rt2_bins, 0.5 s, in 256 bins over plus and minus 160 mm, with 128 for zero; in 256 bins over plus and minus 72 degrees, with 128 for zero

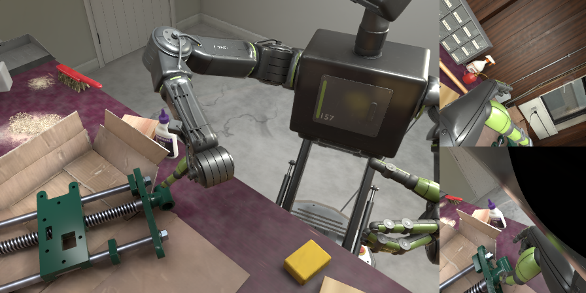R 396 -330 115, 14 -66 -74, -98 2 -20, 47, tips 15 4 124, 15 90 126, 6 43 74, -10 40 66, -22 39 59. L 499 79 351, 16 -97 16, -99 -14 8, 96, tips 15 12 123, 21 -106 124, 4 -106 125, -13 -107 122, -28 -104 102. Camera 903 20 760, -67 -31 -68, -42 91 0

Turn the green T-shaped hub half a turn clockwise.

0 130 142 117 110 156 173 129 128 128 128 128 128 128 128 128 128 128 128 128 128 128 128 128 129 128 128 128 128 0 128 128 128 128 128 128 128 128 128 128 128 128 128 128 128
